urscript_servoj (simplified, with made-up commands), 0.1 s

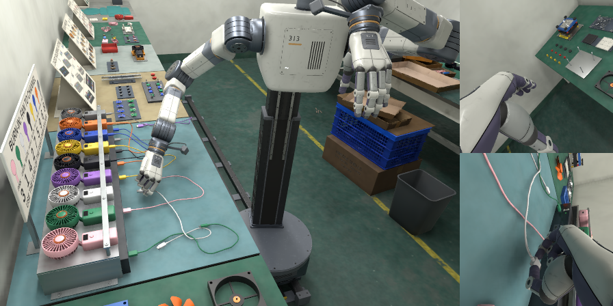R joints -41 38 21 109 19 -31 -15, 346 -544 25, 16 -54 -83, 96 27 1, 5, tips 18 33 107, 18 59 108, 6 45 62, -10 43 56, -22 42 51. L joints 104 12 -74 81 66 -97 64, 607 -16 498, 0 0 -100, -100 0 0, 96, tips 15 12 123, 21 -106 124, 4 -106 125, -13 -107 122, -28 -104 102. Torso joints 792. Base. Camera 1285 -321 791, -84 6 -54, 4 100 5
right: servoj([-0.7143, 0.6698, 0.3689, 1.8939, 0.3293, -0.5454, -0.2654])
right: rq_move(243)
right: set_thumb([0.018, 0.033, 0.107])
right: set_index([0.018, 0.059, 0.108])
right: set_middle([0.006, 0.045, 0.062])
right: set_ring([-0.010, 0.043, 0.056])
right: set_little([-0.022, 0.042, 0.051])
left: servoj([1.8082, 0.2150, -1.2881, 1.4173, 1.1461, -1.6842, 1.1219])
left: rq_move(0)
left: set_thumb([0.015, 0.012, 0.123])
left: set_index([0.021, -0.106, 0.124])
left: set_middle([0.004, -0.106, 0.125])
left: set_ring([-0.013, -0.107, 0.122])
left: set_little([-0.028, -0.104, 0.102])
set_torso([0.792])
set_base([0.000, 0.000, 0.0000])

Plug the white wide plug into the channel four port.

right: servoj([-0.7703, 0.7778, 0.3734, 1.7877, 0.4424, -0.4106, -0.2901])
right: rq_move(255)
right: set_thumb([0.018, 0.039, 0.104])
right: set_index([0.020, 0.052, 0.104])
right: set_middle([0.006, 0.044, 0.063])
right: set_little([-0.021, 0.042, 0.051])
left: servoj([1.8082, 0.2150, -1.2884, 1.4162, 1.1461, -1.6842, 1.1208])
set_base([0.000, 0.000, 0.0002])
